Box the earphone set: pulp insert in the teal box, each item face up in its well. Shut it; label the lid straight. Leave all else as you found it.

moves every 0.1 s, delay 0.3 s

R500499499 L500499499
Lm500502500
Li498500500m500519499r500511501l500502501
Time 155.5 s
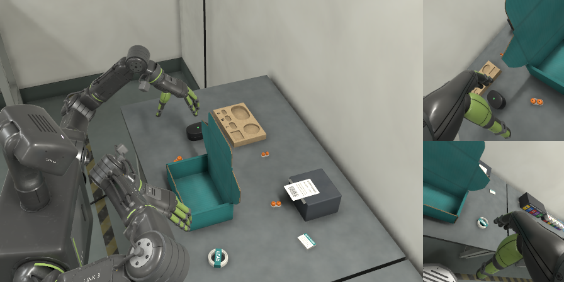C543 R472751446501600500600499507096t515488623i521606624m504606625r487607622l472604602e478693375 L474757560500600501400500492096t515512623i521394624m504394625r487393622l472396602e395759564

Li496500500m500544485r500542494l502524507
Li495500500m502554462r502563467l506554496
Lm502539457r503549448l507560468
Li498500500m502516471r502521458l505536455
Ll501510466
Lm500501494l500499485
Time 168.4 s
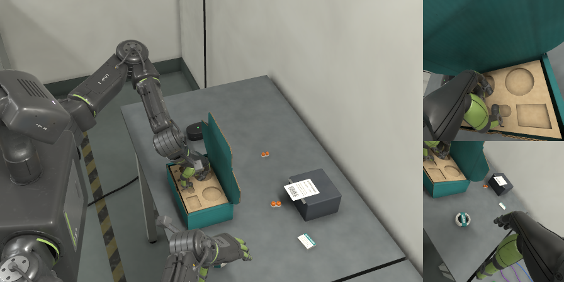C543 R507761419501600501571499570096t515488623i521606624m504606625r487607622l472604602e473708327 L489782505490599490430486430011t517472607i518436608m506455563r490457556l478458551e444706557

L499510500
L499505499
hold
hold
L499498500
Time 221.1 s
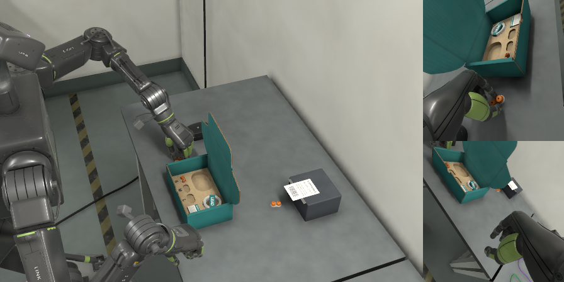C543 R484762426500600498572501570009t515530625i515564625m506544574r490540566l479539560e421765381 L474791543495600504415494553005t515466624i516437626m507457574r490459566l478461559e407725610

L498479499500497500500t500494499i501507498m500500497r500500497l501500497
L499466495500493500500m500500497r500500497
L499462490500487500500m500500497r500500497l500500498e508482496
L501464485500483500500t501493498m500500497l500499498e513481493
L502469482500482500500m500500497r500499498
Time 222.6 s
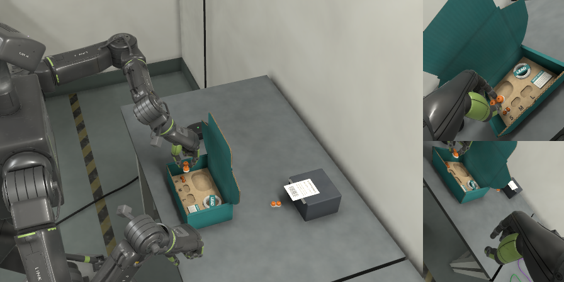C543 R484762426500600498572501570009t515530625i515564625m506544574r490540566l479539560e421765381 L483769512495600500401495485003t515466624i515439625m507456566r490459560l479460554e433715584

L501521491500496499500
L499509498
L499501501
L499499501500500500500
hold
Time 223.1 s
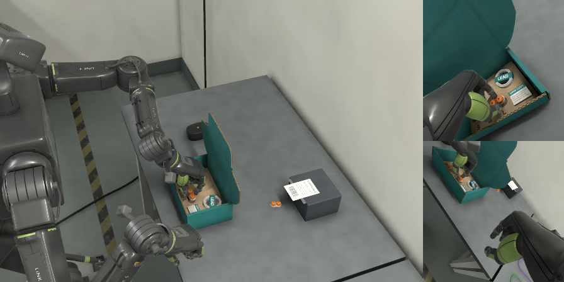C543 R484762426500600498572501570009t515530625i515564625m506544574r490540566l479539560e421765381 L487782498496600500406496467003t515466624i515439625m507456566r490459560l479460554e441722563

L498501500500500501500
L498503501499499502500
L498504502499499502500
L499504502499499502500
L499503501
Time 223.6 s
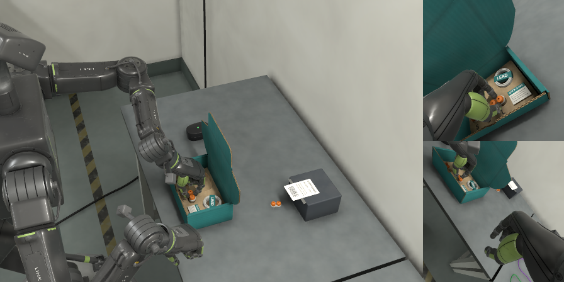C543 R484762426500600498572501570009t515530625i515564625m506544574r490540566l479539560e421765381 L487783498495600499406495466003t515466624i515439625m507456566r490459560l479460554e441723563

L499501500500500500500
hold
hold
L499498501t500495499i500504499l500500499
Lt500498500i500501500l500500499
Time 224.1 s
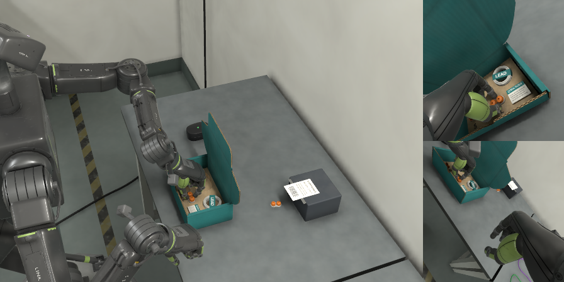C543 R484762426500600498572501570009t515530625i515564625m506544574r490540566l479539560e421765381 L486785499492600499407492465003t515466624i515439625m507456566r490459560l479460554e441725563

L499497501t500501500i500499500l500500501
Lt500503500i500498500l500500501
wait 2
Lt500502500m500500502r500500502l500500502
Lm500499504r500500503l501501503
R501499502500499499500 L499497501m499500504r500500503
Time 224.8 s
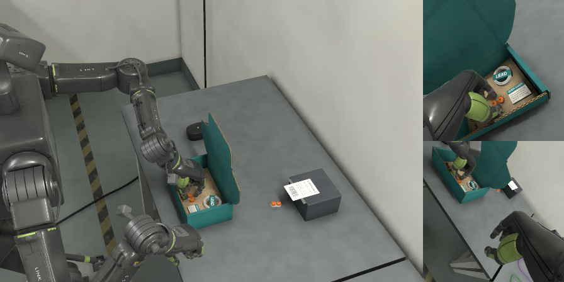C543 R484762426500600498572501570009t515530625i515564625m506544574r490540566l479539560e421765381 L486784499492600498407492465007t515468625i515436625m507456566r490459559l478460554e441724563

R510498507498496497500 L501490501m499499504l501501503
R520498513497492495500 L504481503m500500502r500500502l500500502
R529498519496488493500 L509473509m500500502r500500502l500500502
R534498522496486492500 L511469518m500500502e498479512
R536498523496485491500 L501476533500500499500r500501501
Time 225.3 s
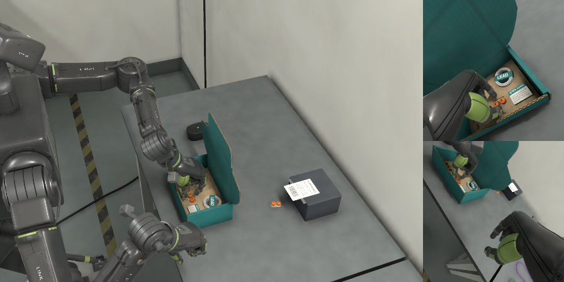C543 R487762428503600497569500573009t515530625i515564625m506544574r490540566l479539560e423764381 L487782499493600499407493465010t515470625i515436626m506456571r490459563l479461558e441724563

R536498523496485490500 L488485546501500498500m500500502r500501501
R537499523496485490500 L482490552
R539501523497485490500 L481491553500501499500
R541505523498485490500 L481491552500501498500e470494547
R542509523498485490500e524504530 L481490552501500498500e467491543
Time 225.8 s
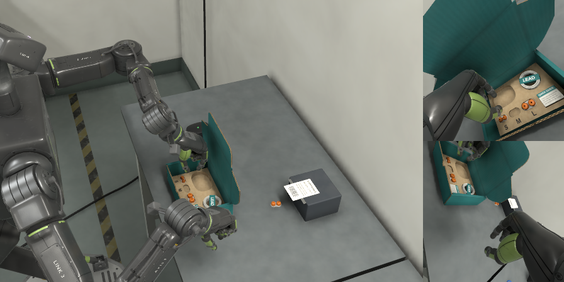C543 R507762440520598492547498589009t515530625i515564625m506544574r490540566l479539560e438757384 L487770515494600499406494465009t515470625i515436626m506456574r490460565l479461560e437716575

R543511523498485489500e524505532 L482490552501500499500e464493541
R542512524499484489500 L481492552501500499500e460496538
R539512526500485489500 L481491552501500499500e456496536
R533513530500485490500 L482491551501501499500e453498533
R522515535501485490500 L484492543e459500525
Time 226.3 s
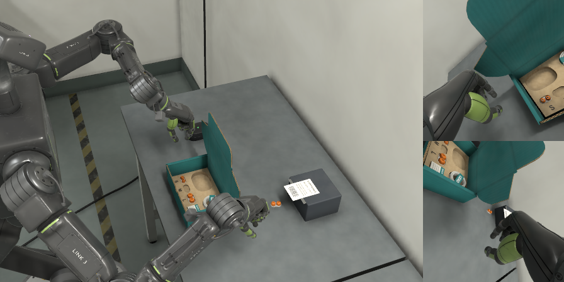C543 R532767452538592495519497598009t515530625i515564625m506544574r490540566l479539560e452757398 L477765544497600500406498466009t515470625i515436626m506456574r490460566l479461560e420713601

R514515540502485489500 L488494533500500499500e467498517
R508518542502485489500 L493497517e483500508
R504518544502485490500 L497498505
R504516544503485490500
R503519542502486491500
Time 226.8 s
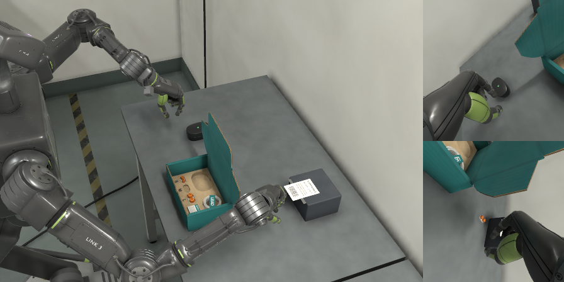C543 R546775471554584510489495599009t515530625i515564625m506544574r490540566l479539560e461758414 L469762567499600501406500466009t515470625i515436626m506456574r490460566l479461560e397711616

R502518533502489492500
R500518523501492495500
R500511511501496497500
hold
hold
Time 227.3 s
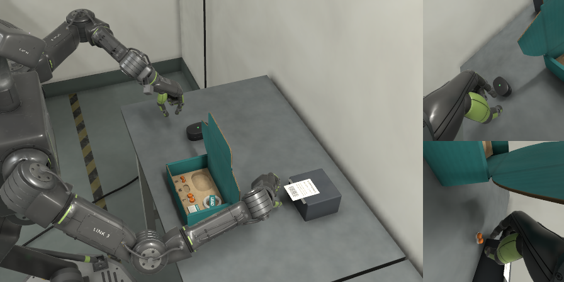C543 R549786493561574527464495593009t515530625i515564625m506544574r490540566l479539560e463760429 L469762567499600501406500466009t515470625i515436626m506456574r490460566l479461560e395712617

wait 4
R499498499 L500499499
hold
hold
hold
R499504500
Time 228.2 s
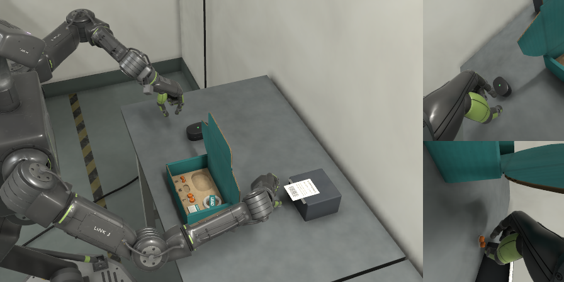C543 R549787495562573529462495592009t515530625i515564625m506544574r490540566l479539560e463761431 L469762567499600501406500466009t515470625i515436626m506456574r490460566l479461560e396712617

R499510500
R499511500
R499508500
R499505500
hold
